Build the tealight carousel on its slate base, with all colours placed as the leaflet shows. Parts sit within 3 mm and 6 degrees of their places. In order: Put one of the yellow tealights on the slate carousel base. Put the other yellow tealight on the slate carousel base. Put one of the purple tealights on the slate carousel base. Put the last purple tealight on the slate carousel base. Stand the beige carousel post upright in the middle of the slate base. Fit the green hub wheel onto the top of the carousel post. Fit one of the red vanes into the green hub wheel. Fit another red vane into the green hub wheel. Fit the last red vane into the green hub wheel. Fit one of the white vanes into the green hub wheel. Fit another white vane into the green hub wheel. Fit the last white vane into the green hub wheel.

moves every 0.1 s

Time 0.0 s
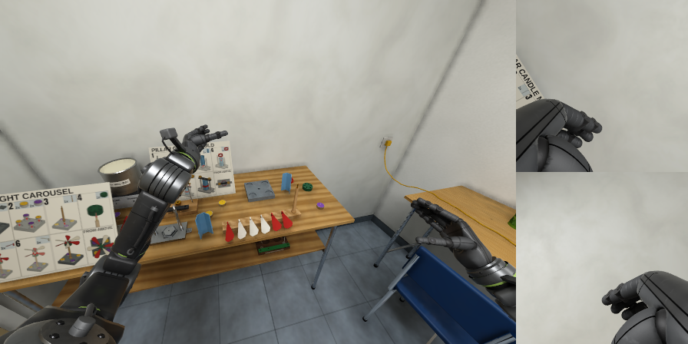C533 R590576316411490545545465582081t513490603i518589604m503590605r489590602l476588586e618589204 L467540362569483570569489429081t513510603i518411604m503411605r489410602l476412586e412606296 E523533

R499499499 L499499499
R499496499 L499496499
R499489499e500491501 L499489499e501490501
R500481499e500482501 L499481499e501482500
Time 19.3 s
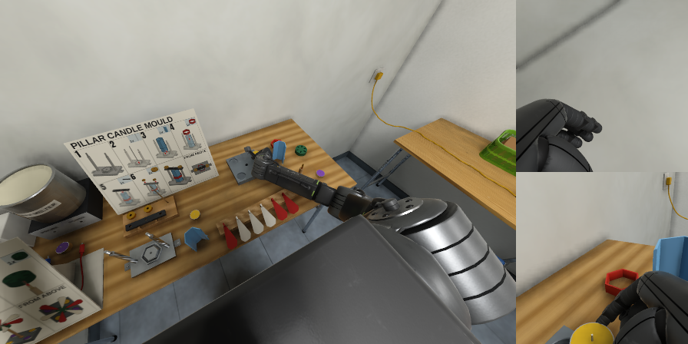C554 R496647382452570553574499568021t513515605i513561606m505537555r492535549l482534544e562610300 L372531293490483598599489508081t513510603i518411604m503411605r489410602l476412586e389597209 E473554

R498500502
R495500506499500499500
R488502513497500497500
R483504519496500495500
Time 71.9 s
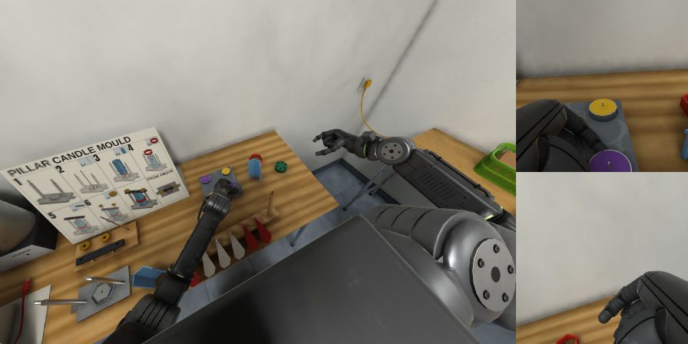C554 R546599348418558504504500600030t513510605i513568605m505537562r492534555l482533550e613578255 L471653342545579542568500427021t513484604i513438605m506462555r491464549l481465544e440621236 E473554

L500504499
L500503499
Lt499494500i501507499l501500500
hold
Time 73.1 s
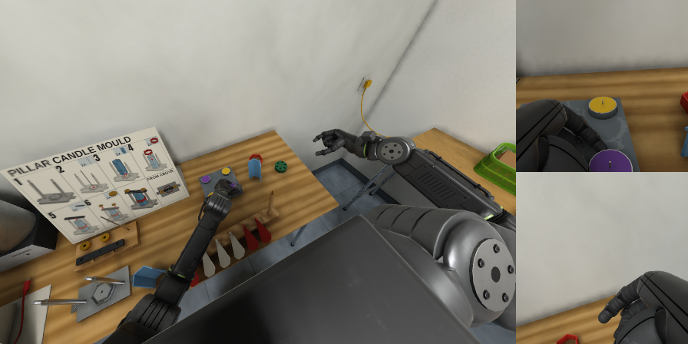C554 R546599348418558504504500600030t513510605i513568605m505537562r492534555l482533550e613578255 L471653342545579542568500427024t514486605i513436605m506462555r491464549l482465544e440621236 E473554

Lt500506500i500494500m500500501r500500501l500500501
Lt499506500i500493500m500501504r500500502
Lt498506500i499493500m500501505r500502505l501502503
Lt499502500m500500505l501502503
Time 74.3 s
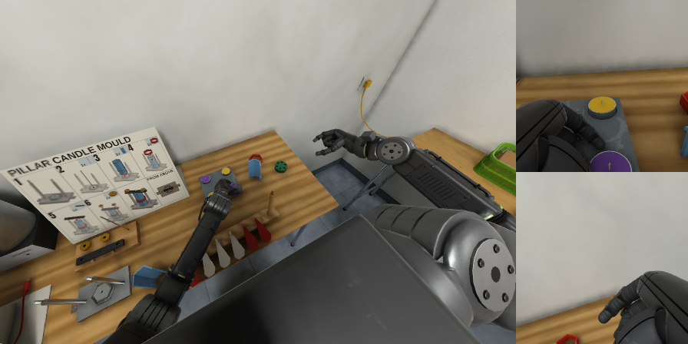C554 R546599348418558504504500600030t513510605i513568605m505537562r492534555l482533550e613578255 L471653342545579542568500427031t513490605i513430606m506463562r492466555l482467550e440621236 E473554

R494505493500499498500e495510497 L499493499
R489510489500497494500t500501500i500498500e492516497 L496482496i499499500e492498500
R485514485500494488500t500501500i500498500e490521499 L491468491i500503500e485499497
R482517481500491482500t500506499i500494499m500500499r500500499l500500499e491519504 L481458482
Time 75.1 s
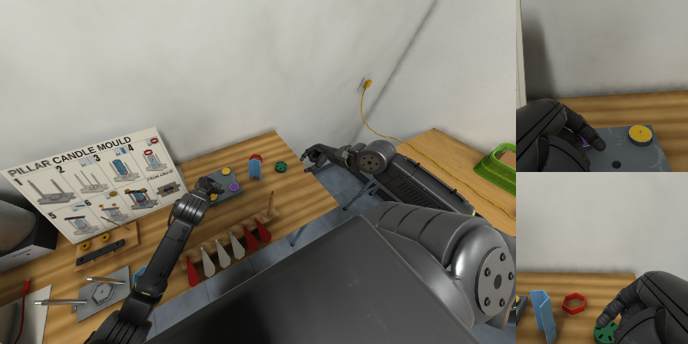C554 R535612337440580491484499599022t512515605i513563605m505537563r492534556l482533550e610585257 L458633330545579542568500427030t513490605i513431606m506463562r492466556l482467550e426620229 E473554

R469534468500480498500 L450467456e446486466
R471534470497480508500 L449470455e448483462
R475531473495483515500 L448472454e451479457
R479528478493485519500 L448474454500500499500
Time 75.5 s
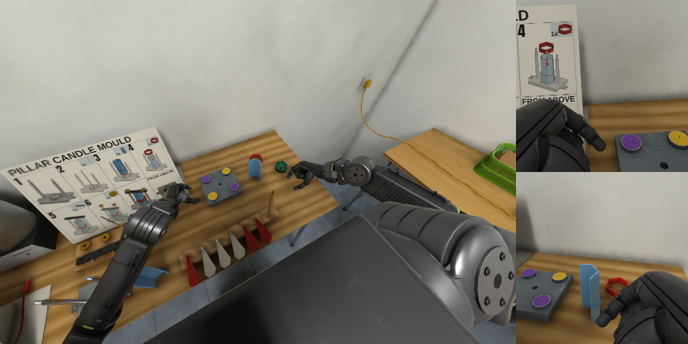C554 R527621328440576477465500594023t513515604i513563605m505537563r492534556l482533550e611584260 L443624318545579542568500427030t513490605i513431606m506463562r492466556l482467550e410615217 E473554

R480526481492488520500 L447476453501498498500
R482522484492491518500 L446477453503497497500
R484516487495494512500 L446478452505495496500e470464433
R489510491497497507500 L446479451506494495500
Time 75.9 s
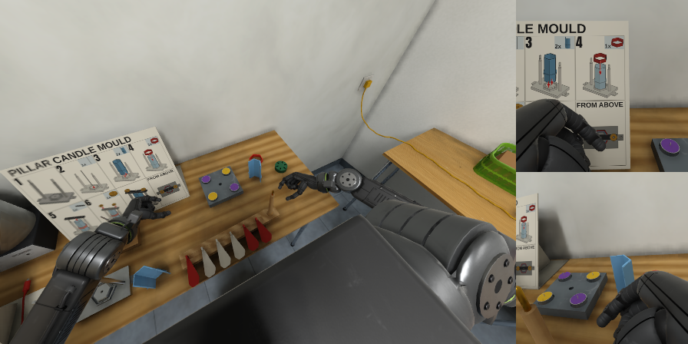C554 R520629322429561464454500589023t513515604i513564605m505537563r492534556l482533550e607590260 L426617303545577546571500429030t513490605i513431606m506463562r492466556l482467550e397606198 E473554

R494505494 L446480451506493495500
L446481451506493495500
L447481452507493495500
L448481453507494495500
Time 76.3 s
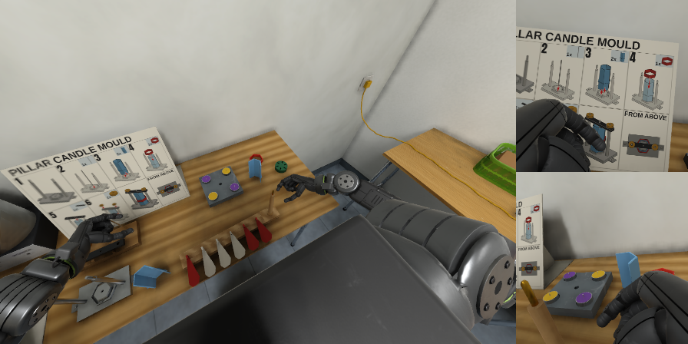C554 R519630321428558462453500588023t513515604i513564605m505537563r492534556l482533550e606591260 L406610286546569556577500436030t513490605i513431606m506463562r492466556l482467550e391587175 E473554

L449482454507494495500e517455443
L448483454506493495500e530474449
L446484453506492495500e538489455
L445483452506492495500e541500463
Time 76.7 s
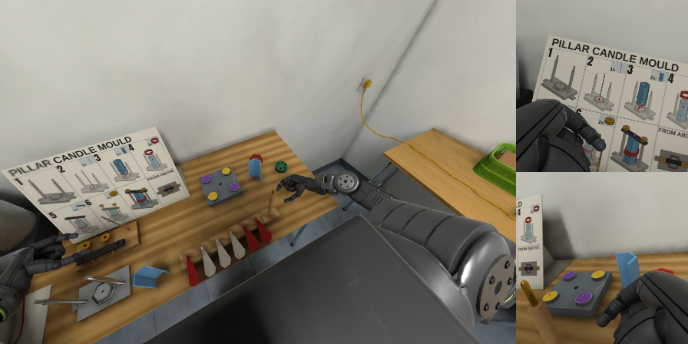C554 R519630321428558462453500588023t513515604i513564605m505537563r492534556l482533551e606592260 L389604271546562563581499442030t513490605i513431606m506463562r492466556l482467550e398575157 E473554

L446484453506493496500e541513473
L453486459505495497500e536524485
R500500500 L465490469e527527495
L478494481e517523500
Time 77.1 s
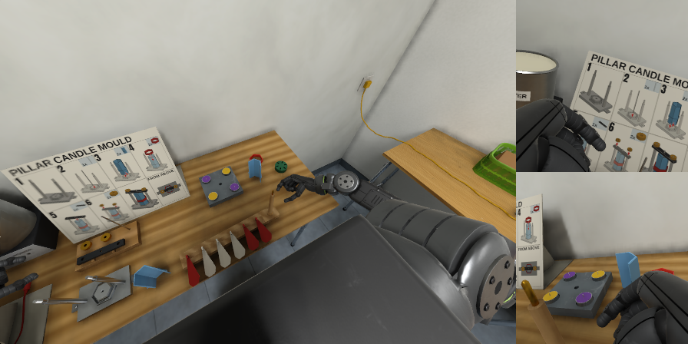C553 R519630321428559462453500588023t513515604i513564605m505537563r492534556l482533551e606591260 L375600259544558569584499446030t513490605i513431606m506463562r492466556l482467550e410581151 E473554

hold
L496499496
hold
hold
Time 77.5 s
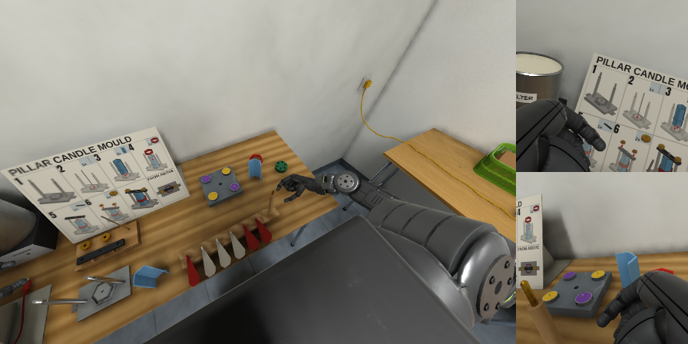C553 R519630321428559462453500588023t513515604i513564605m505537563r492534556l482533551e606591260 L373599257544558569584500446030t513490605i513431606m506463562r492466556l482467550e412584151 E473554

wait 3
L500500501
R501500501 L500500502
hold
hold
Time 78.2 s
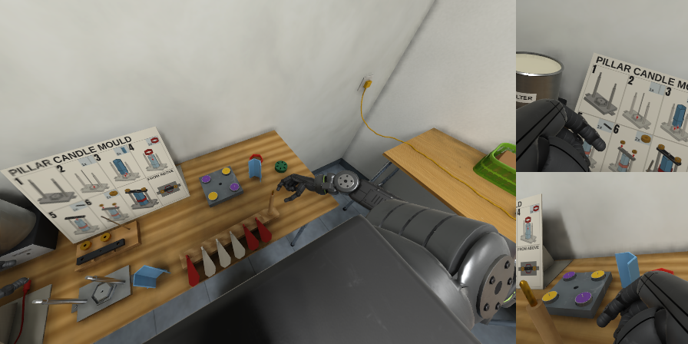C553 R519630321428559462453500588023t513515604i513564605m505537563r492534556l482533551e606591260 L373599258544557569584500446030t513490605i513431606m506463562r492466556l482467550e412584151 E473554

R500500500
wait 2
Re505491506
Re512479516
Re516468525
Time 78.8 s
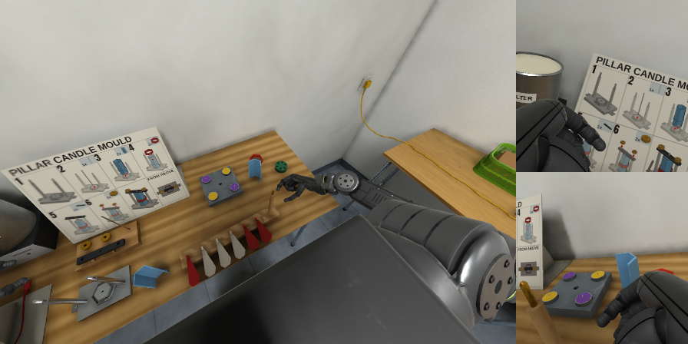C553 R519630321428559462453500588023t513515604i513564605m505537563r492534556l482533551e608589262 L373599258544557569584500446030t513490605i513431606m506463562r492466556l482467550e412584151 E473554

Re516464530
Re513465529
hold
hold
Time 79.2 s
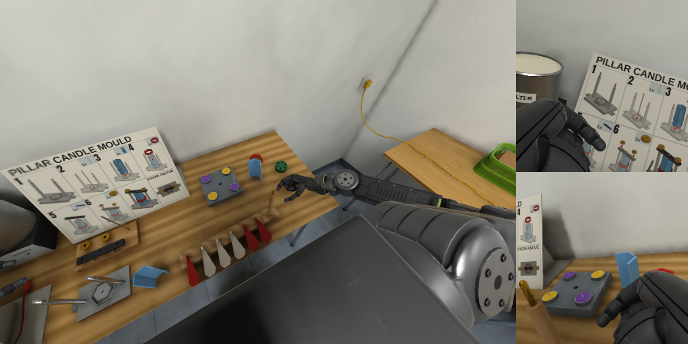C554 R519630321428559462453500588023t513515604i513564605m505537563r492534556l482533550e612578271 L373599258544558569584500446030t513490605i513431606m506463562r492466556l482467550e412584151 E473554

hold
hold
R500500499
R498502498
R495505495
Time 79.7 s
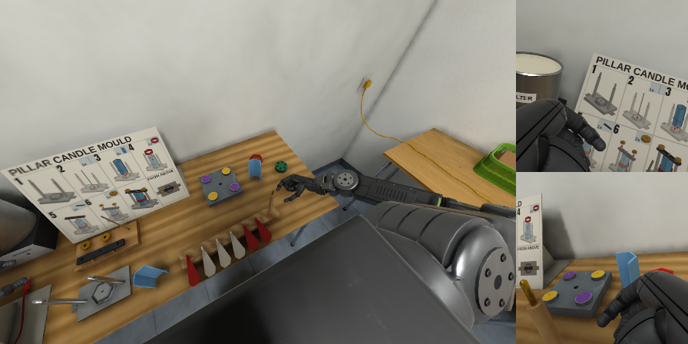C553 R518630321428559462453500588023t513515604i513564605m505537563r492534556l482533551e612578271 L373599258544558569584500446030t513490605i513431606m506463562r492466556l482467550e412584151 E473554

R490510490
R485513487e497501511
R483514487e496501514
R484513489500500499500t500503500i500498500e496501515
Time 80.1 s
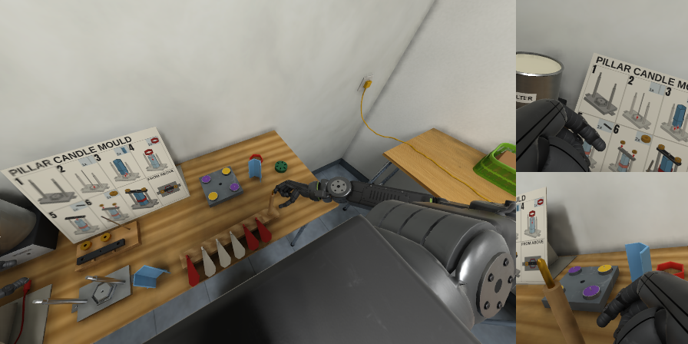C553 R514635317428559462453500588023t513515604i513563605m505537563r492534556l482533551e611579274 L373600258544558569584500446030t513490605i513431606m506463562r492466556l482467550e412584151 E473554

R489510493t500505500i500495500e496503511
R493507495t500505500e497502508
Rt500505500i500496500e499501503
R498501499t500504500i500496500
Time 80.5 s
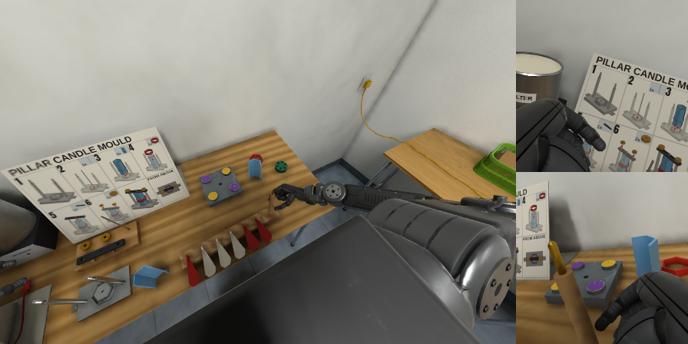C554 R511637316429559462453500588014t513521604i513559605m505537563r492534556l482533551e610579277 L373599258544558569584500446030t513490605i513431606m506463562r492466556l482467550e412584151 E473554

Rt500504500i500496500
Rt500504500i500496500
Rt500504500i500496500
Rt500504500i500495500
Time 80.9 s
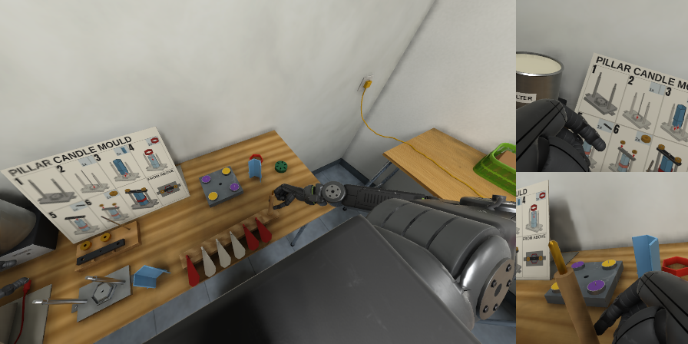C554 R511637316429559462453500588007t513525604i513554605m505537563r492534556l482533550e610579277 L373599258544558569584500446030t513490605i513431606m506463562r492466556l482467550e412584151 E473554

Rt500504500i500495500
Rt500504500i500495500
Rt500504500i501495500
Rt500504500i501495500
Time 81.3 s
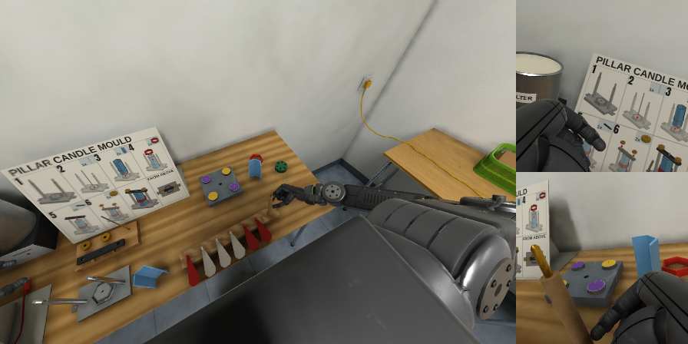C554 R511637316429559462453500588000t513530605i514548606m505537563r492534556l482533550e610579277 L373599258544558569584500446030t513490605i513431606m506463562r492466556l482467550e412584151 E473554

Rt500504500i501495500
Rt500505500i501495500
Rt500494500i499507499
Rt500485499i498515498
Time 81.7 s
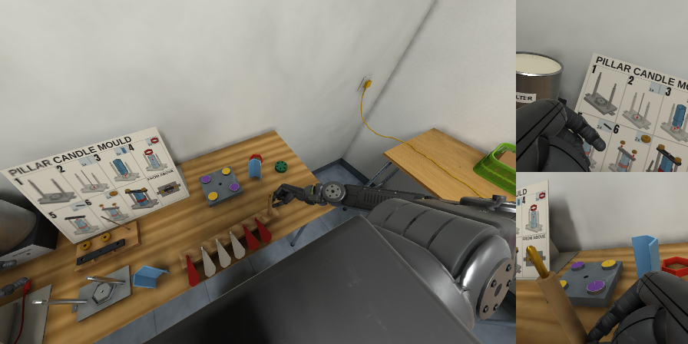C554 R511637316429559462453500588000t513530605i514548606m505537563r492534556l482533550e610579277 L373599258544558569584500446030t513490605i513431606m506463562r492466556l482467550e412584151 E473554

Rt500478499i498523497
Rt500486499i499515499
Rt500494500i500506501
Rt500501500i500499501
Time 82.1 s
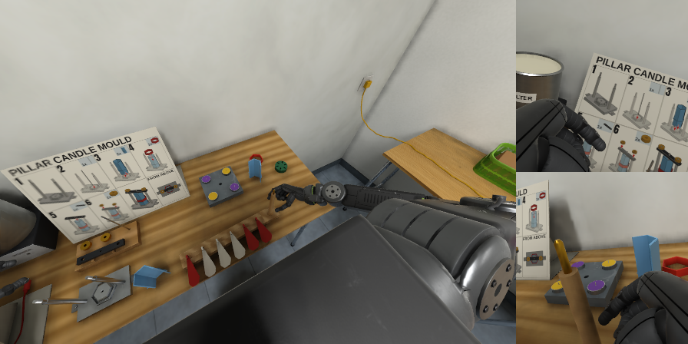C554 R511637316429559462453500588025t513514604i512566605m505537563r492534556l482533550e610579277 L373599258544558569584500446030t513490605i513431606m506463562r492466556l482467550e412584151 E473554

hold
Ri500498500
hold
hold
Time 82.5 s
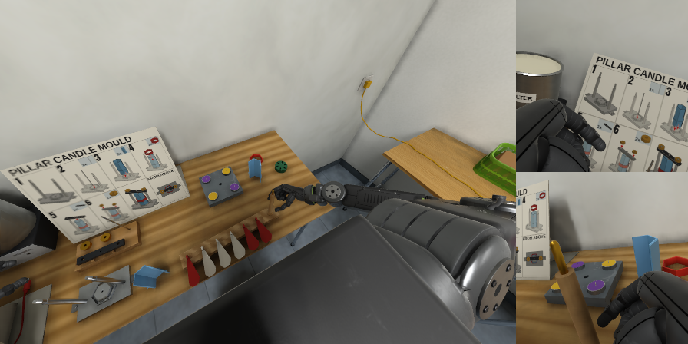C554 R511637316429559462453500588022t513515604i512564605m505537563r492534556l482533551e610579277 L373599258544558569584500446030t513490605i513431606m506463562r492466556l482467550e412584151 E473554

hold
hold
R504497501
R509493504
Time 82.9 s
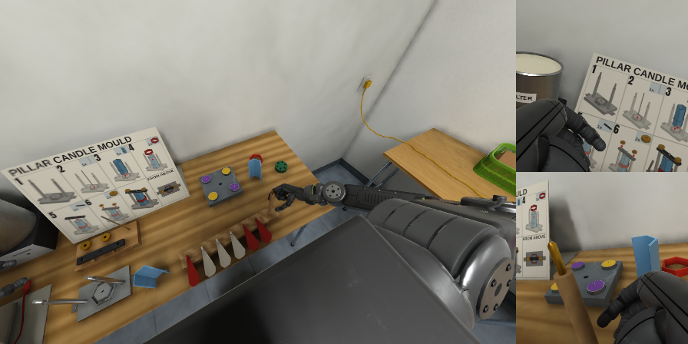C554 R512637316429559462453500588022t513515604i512564605m505537563r492534556l482533551e610579277 L373599258544558569584500446030t513490605i513431606m506463562r492466556l482467550e412584151 E473554

R517487508
R523482511500500501500
R522482511
R518486508
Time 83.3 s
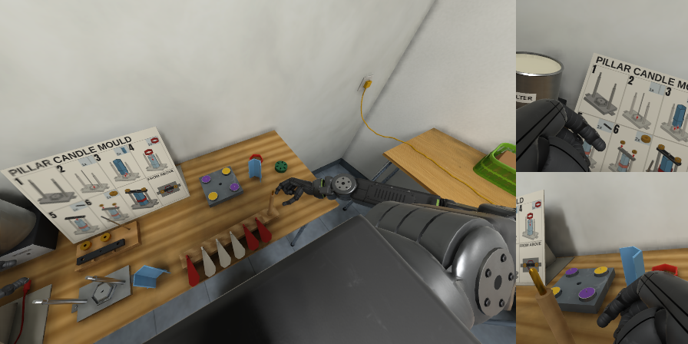C553 R518631319428559462453500588022t513515604i512564605m505537563r492534556l482533551e612578272 L373599258544557569584500446030t513490605i513431606m506463562r492466556l482467550e412584151 E473554

R510492505
Re501497499
hold
hold
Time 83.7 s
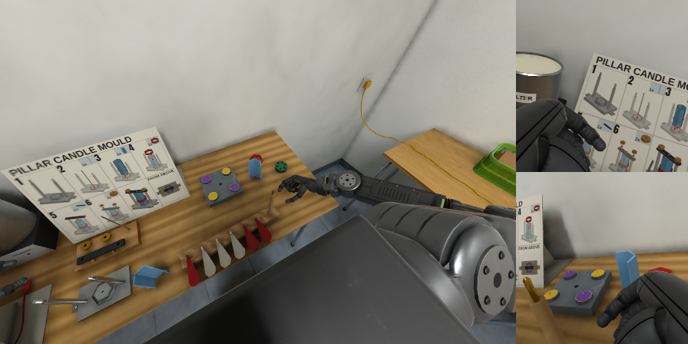C554 R520630320428559462453500588022t513515604i512564605m505537563r492534556l482533550e613577270 L373600258544558569584500446030t513490605i513431606m506463562r492466556l482467550e412584151 E473554

hold
hold
R497502498
R493505497
R485511494
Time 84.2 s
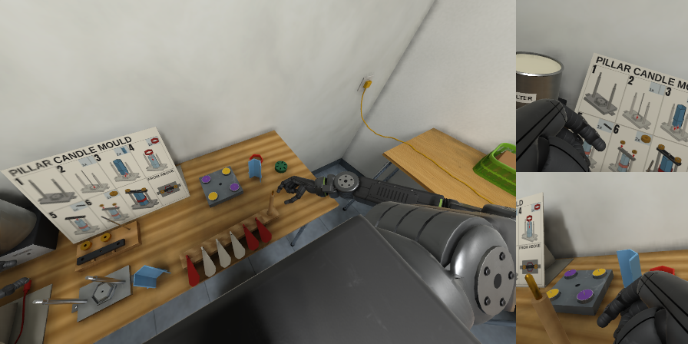C553 R519631320428558462453500588022t513515604i512564605m505537563r492534556l482533551e612577271 L373600258544558569584500446030t513490605i513431606m506463562r492466556l482467550e412584151 E473554

R479515492
R478516490
R481514491t500502500i500498500
R487510493t500504500i500496500
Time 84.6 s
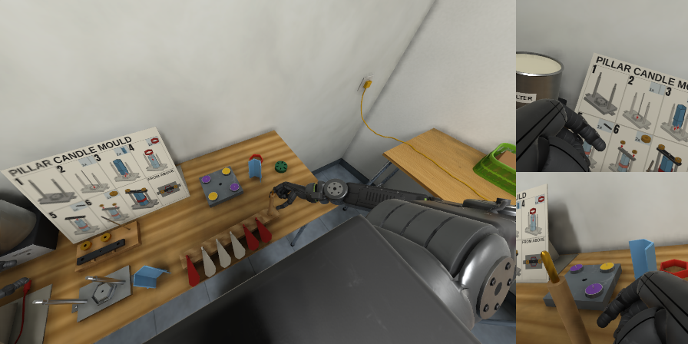C554 R512636317428558462453500588021t513516604i513563605m505537563r492534556l482533551e611580275 L373600258544558569584500446030t513490605i513431606m506463562r492466556l482467550e412584151 E473554

R492507495i500496500
Rt500504500i500496500
Rt500503500i500496500
R500500499t500503500i500496500
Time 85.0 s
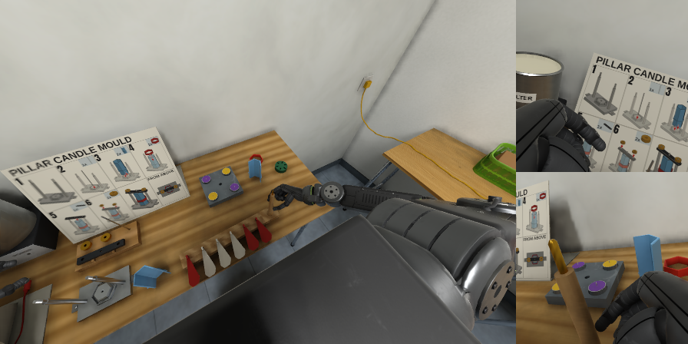C554 R510638316428559462453500588014t513520604i513558605m505537563r492534556l482533550e610581277 L373600258544558569584500446030t513490605i513431606m506463562r492466556l482467550e412584151 E473554

Rt500503500i500496500
Rt500503500i500496500
Rt499503500i500496500
Rt499504500i500496500
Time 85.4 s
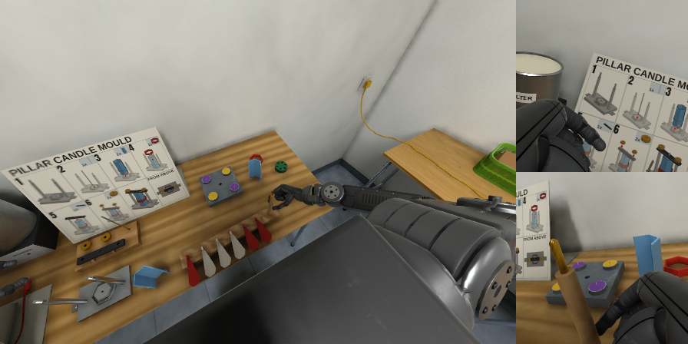C554 R510638316428559462453500588009t513524604i513553605m505537563r492534556l482533550e610580277 L373600258544558569584500446030t513490605i513431606m506463562r492466556l482467550e412584151 E473554

Ri501496500
Rt500504500i500496500
Rt500504500i500495500
Rt501501500i500498500
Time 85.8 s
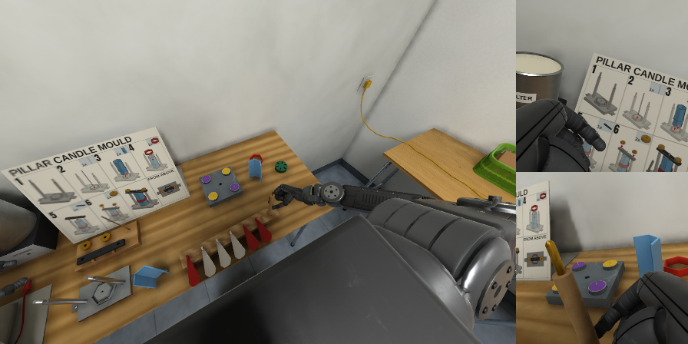C554 R510638316428559462453500588005t512526605i513551606m505537563r492534556l482533551e610580277 L373600258544558569584500446030t513490605i513431606m506463562r492466556l482467550e412584151 E473554

Rt501505499i501494498m500500499r500500499l500500499
R500498500t501510497i502490496m500500497r500500497l501500498
R500496500t501512496i502489496
R500490500t501514496i502489496m500500497l501500498
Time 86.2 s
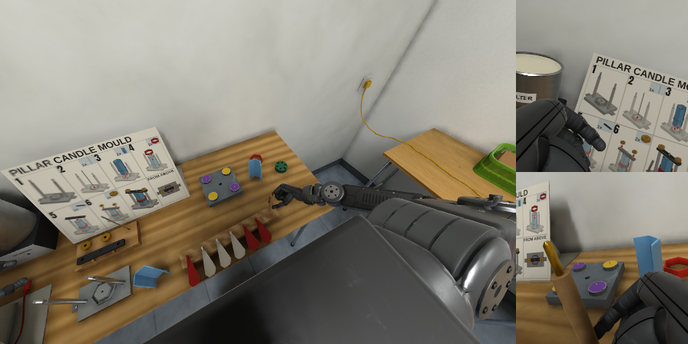C554 R510637316428559462453500588003t513527604i514549605m505537560r492534553l483533549e610580278 L373600258544558569584500446030t513490605i513431606m506463562r492466556l482467550e412584151 E473554

R501484500t501513496m500500497r500500498l500500498
R501478500r500500498l500500498
R500475500m500500497r500500498l500500498
R499478499
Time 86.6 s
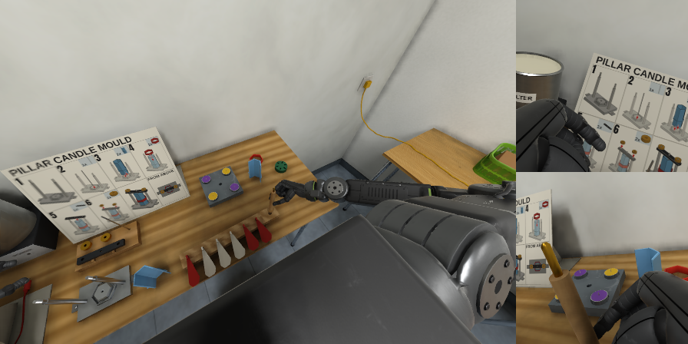C554 R510630316428559462453500588003t512527604i514549605m505537557r492534551l482533546e611573281 L373600258544558569584500446030t513490605i513431606m506463562r492466556l482467550e412584151 E473554

R499486499m500500497r500500498l500500498
R500493499
hold
Rm500501498r500501498l500501498
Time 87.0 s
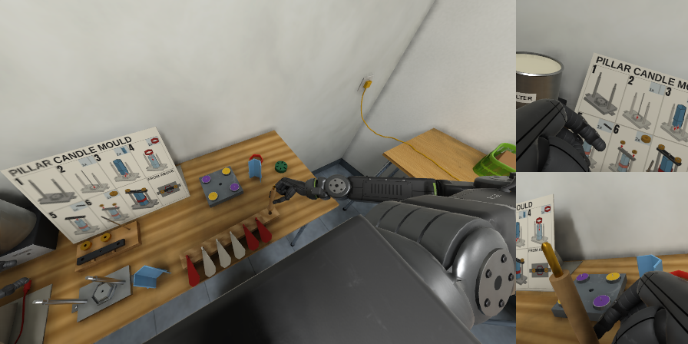C554 R510627316428559462453500588003t512527604i514549605m505537554r492533550l482533545e612569283 L373600258544558569584500446030t513490605i513431606m506463562r492466556l482467550e412584151 E473554

hold
R500500500
R500498501
R498496504r499501499l500501500
R495494513
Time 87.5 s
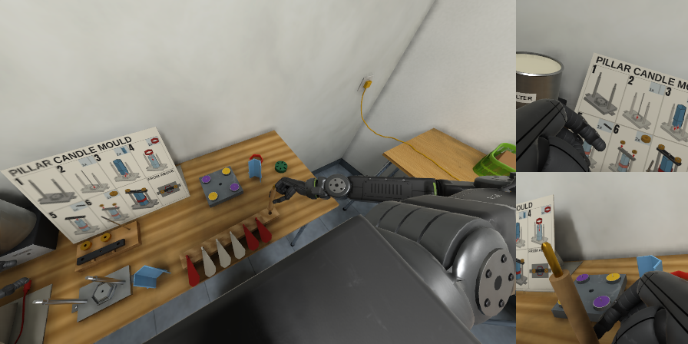C554 R510627316428559462453500588004t512527604i514549605m505538553r492535548l482534543e612569283 L373600258544558569584500446030t513490605i513431606m506463562r492466556l482467550e412584151 E473554

R490493523
R486492537
R481491546e483515527
R475491553e478531523
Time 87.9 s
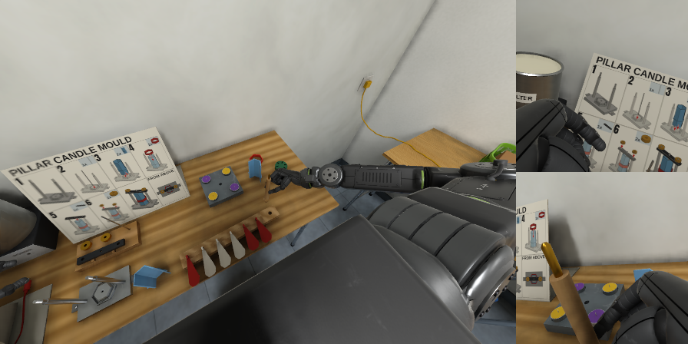C554 R506625326428558462453500588004t512527604i514549605m505538553r491535547l482535543e609570291 L373600258544558569584500446030t513490605i513431606m506463562r492466556l482467550e412584151 E473554

R467492555e470544522
R459492550500506499500e465545523
R452492540500513499500e461548517
R447493527500520499500e455559504
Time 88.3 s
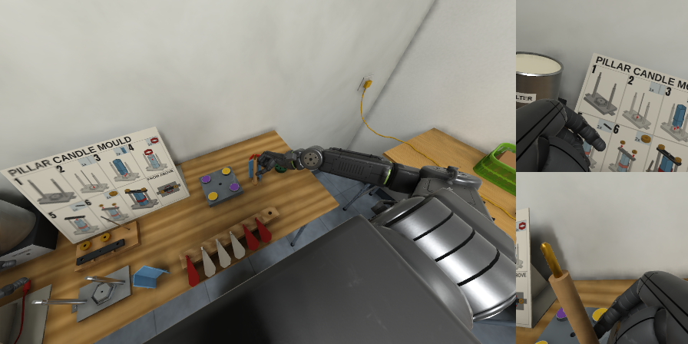C554 R494622342427559464456501590004t512527604i514549605m505538553r491535547l482535543e598584298 L373599258544558569584500446030t513490605i513431606m506463562r492466556l482467550e412584151 E473554

R444493516500525500500
R444496510500528500500
R445501506500529500500
R453511503500527500500
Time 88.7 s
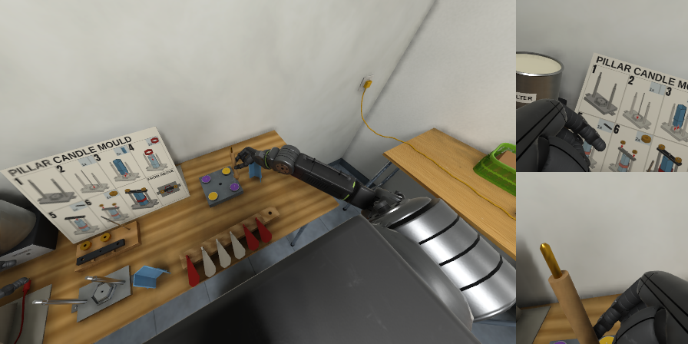C554 R475621347421559484482502598004t512527604i514549605m505538553r491535547l482535543e579607294 L373599258544558569584499446030t513490605i513431606m506463562r492466556l482467550e412584151 E473554

R464521501500523500500
R478524499500516500500
R489520498500510500500
R497513498
